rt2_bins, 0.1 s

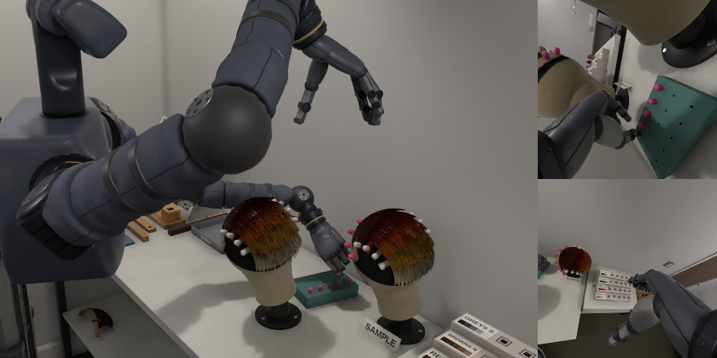R 487 -148 618, 0 0 -100, 100 0 0, 96, tips 15 -12 123, 21 106 124, 4 106 125, -13 107 122, -28 104 102. L 672 258 77, 53 -1 -85, 2 100 0, 6, tips 15 -32 125, 15 -62 125, 6 -43 74, -10 -40 66, -21 -39 60. Base. Camera 189 -1001 849, 20 91 -36, 98 -21 3

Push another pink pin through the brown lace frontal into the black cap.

0 128 128 128 128 128 128 0 128 128 128 128 128 128 128 128 128 128 128 128 128 128 128 128 128 123 128 128 128 239 128 128 128 128 128 128 128 128 128 128 128 128 128 128 128 128 128 128
